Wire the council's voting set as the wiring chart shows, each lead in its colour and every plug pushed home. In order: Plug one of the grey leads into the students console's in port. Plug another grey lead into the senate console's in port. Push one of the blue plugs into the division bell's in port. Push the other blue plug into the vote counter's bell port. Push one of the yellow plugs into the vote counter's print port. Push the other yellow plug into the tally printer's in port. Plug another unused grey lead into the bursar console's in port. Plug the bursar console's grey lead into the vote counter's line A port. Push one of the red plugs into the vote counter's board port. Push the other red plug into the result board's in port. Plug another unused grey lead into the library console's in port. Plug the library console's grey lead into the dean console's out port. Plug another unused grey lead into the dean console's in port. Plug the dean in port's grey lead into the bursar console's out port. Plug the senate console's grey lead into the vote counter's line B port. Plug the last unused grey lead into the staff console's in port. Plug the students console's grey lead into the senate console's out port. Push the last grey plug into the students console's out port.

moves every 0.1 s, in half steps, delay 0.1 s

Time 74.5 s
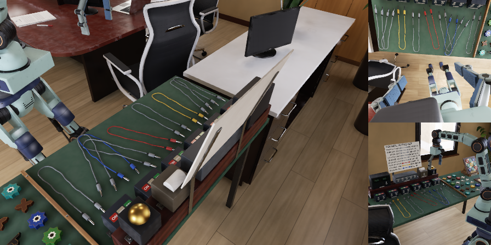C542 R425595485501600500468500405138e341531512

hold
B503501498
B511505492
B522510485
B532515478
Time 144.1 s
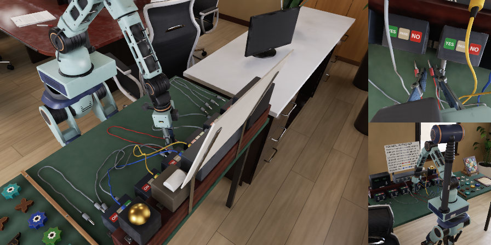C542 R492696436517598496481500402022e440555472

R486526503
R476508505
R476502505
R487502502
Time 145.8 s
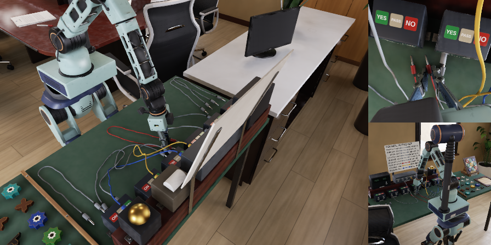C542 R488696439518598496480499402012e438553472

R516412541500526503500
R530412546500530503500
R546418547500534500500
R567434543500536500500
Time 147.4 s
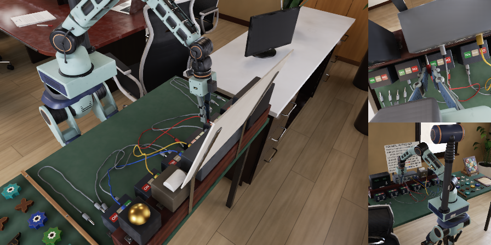C542 R527669449515598488437500422012e452557497

hold
hold
R504498496500498500500
R510498493
R514500489
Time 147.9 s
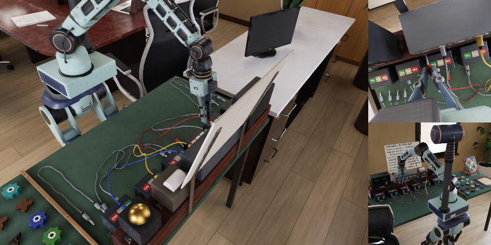C542 R528668449515598488438500422012e452557497

R518502484
R524500481
R529498478
R534500474
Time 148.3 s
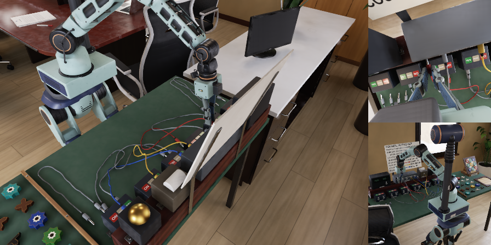C542 R532668445514598489438500422012e455561495

R535500473
R534498474
hold
R511498491
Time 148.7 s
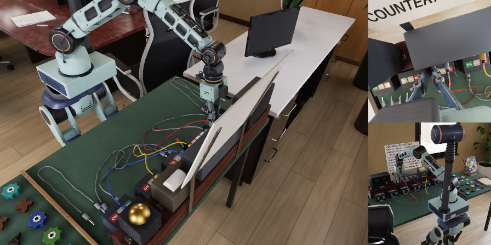C542 R535669443512599490438500422012e458567491

R504498496
R503498497
hold
hold
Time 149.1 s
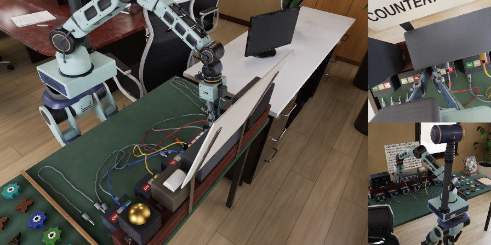C542 R535669443514598489438500422012e457565492

hold
R500498500
R499498501499500499510
R497496503
R497498503
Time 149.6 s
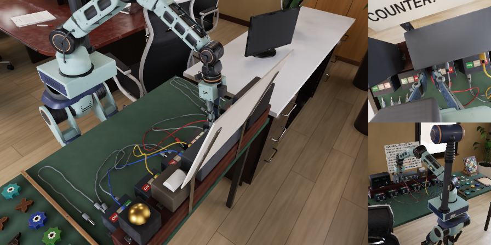C542 R535668443514598489438500422023e457564492

hold
R500498500
R497482503
R492462503
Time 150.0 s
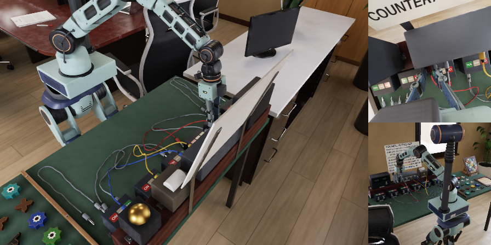C542 R534667443514598489438500422022e456563493

R470452502500504500500
R446450501500510500500
R424464495500516500500
R411486491500518500500
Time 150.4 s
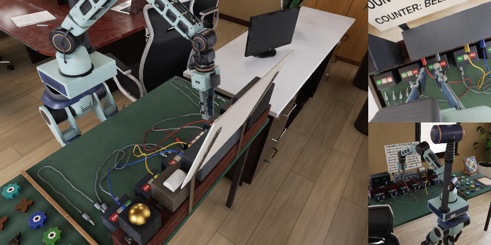C542 R526657443514598488434500425022e450556495

R412518490500520503500e468468516
R418544493500522503500e483484514
R438566498501522501500
R456578502501518501500
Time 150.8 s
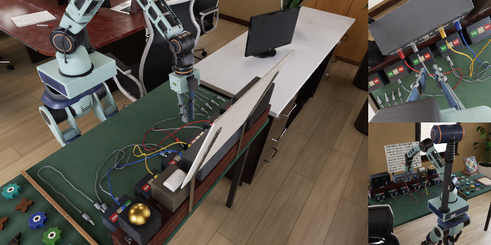C542 R506665442512598486422501438022e442548498

R473578505500512503500
R487566507499508501500
R494550506
R499532504
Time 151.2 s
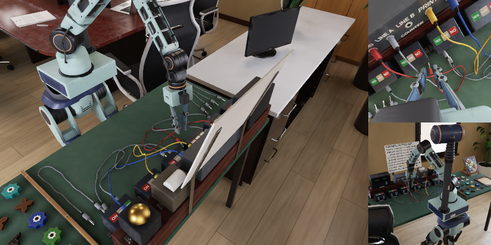C542 R502679443510598485418500443022e446552497

R500516503
hold
R500500500
hold
R501500499500498500495
R504500499500490500500
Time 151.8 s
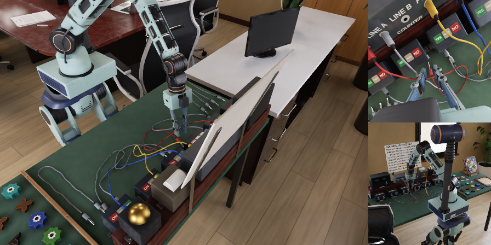C542 R502682443510598485418500443022e448554497

R507498498500482500500
R510496498501478499500
R510500498501478499500
R506520497
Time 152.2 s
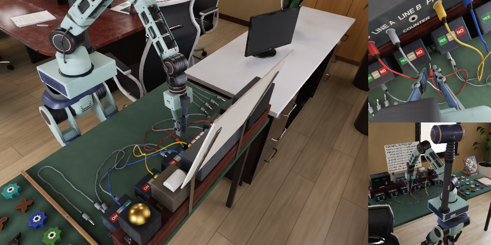C542 R504682443512598486425500434017e447553494

R501544499
R501558501
R500558500500500500500
R499554501
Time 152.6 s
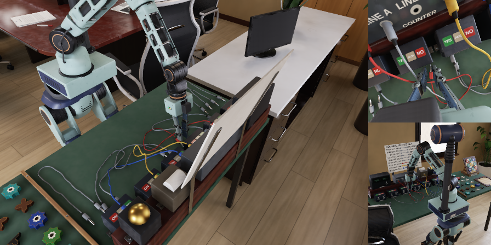C542 R505690443513598487429500430017e451557491

R496548504
R478528523
R459508539
R468500533
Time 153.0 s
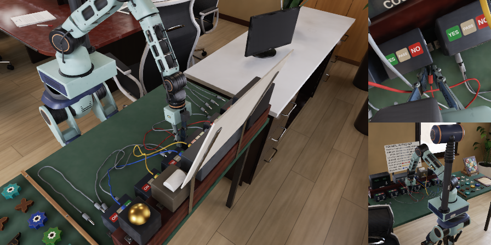C542 R502700445512598487429500430017e454562489

R486502514
R497502503
hold
R500500500500500500482
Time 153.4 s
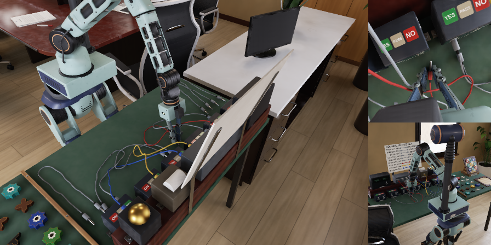C542 R498700449513598487429500430017e452559490

hold
R500500500
hold
hold
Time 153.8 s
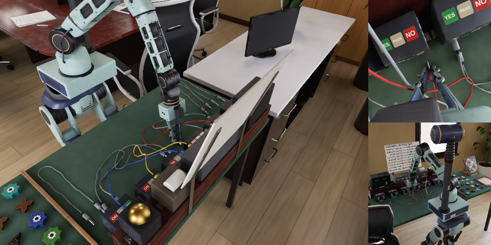C542 R498700449513598487429500430013e452559490

hold
hold
hold
R500500500500500500510
R500500500500500500508
